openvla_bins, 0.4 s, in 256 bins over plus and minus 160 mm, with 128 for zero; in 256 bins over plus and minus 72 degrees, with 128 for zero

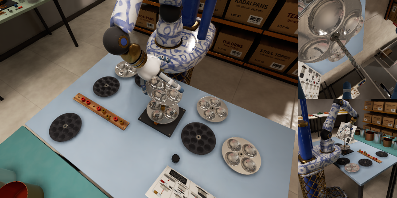R 63 -71 607, 60 35 72, 77 -49 -40, 142, tips 0 -91 141, 77 44 141, -77 43 143. Base. Camera 1515, -3 -58 -82

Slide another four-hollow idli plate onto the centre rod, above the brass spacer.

127 135 139 128 128 128 255 128 128 128 128 128 128 128 128 128 128 128 128
